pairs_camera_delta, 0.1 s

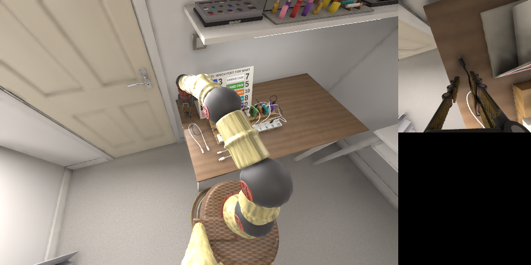R -84 -133 963, 0 51 86, 100 -4 2, 27. Base. Camera 815, 0 -51 -86

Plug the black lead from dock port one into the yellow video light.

position x=-1 y=-6 z=+6 rotation rx=-0.1 ry=-1.3 rz=-2.3 | base forward=+0 left=+0 turn_left=+0.0
